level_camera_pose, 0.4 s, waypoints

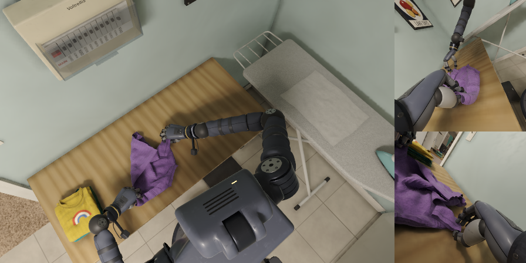R -144 1244 464, -37 93 4, -92 -37 10, 19, tips 15 28 124, 21 61 126, 4 63 125, -13 63 122, -28 64 109. L -254 1199 181, 23 94 25, -52 34 -79, 0, tips 13 -42 125, 22 -49 125, 6 -52 126, -13 -47 122, -27 -49 109. Base. Camera 1266, 0 92 38, 100 0 0
R464811366463593504408463510019t500500500i500500500m500500500r500500500l500500500 L436800295523594525448534421000t500500500i500500500m500500500r500500500l500500500 B500500500

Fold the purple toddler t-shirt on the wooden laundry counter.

R464811366463593504408463510003t500508501i500490500m500491500r500492500l501491500 L436800295524594525448534421000t507465481i497521489m499511494
